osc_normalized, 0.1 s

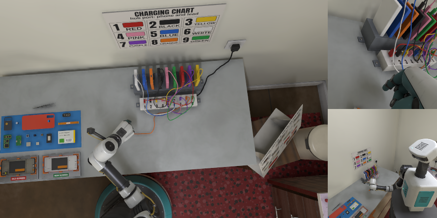R 408 -388 883, 10 2 -100, 18 -98 0, 50, tips 15 3 126, 14 92 127, 6 43 75, -10 41 66, -21 39 60. Base. Camera 193 -476 2091, 13 -10 -99, -65 -76 -1

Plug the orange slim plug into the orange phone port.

[0.000, 0.000, 0.000, 0.000, 0.000, 0.000, -0.42, 0.000, -0.010, -0.003, 0.002, 0.017, -0.006, 0.000, 0.000, 0.000, 0.000, 0.000, 0.000, 0.000, 0.000, 0.000, 0.000, 0.000, 0.000]
